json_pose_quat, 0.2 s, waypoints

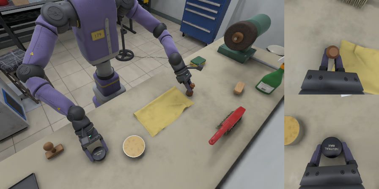R 470 -285 838, 68 -2 -73, -3 -100 0, 53. L 489 258 868, 67 14 -73, 20 -98 0, 15. Camera 727 -277 1414, -51 42 -75, 63 77 1
{"right": {"position": [0.470, -0.285, 0.838], "rotation": [0.005, 0.930, -0.015, 0.368], "gripper": 0.053}, "left": {"position": [0.489, 0.258, 0.868], "rotation": [0.037, -0.926, -0.095, -0.364], "gripper": 0.015}}

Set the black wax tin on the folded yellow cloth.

{"right": {"position": [0.471, -0.279, 0.851], "gripper": 0.046}, "left": {"position": [0.488, 0.258, 0.871], "rotation": [0.037, -0.925, -0.096, -0.365], "gripper": 0.007}}
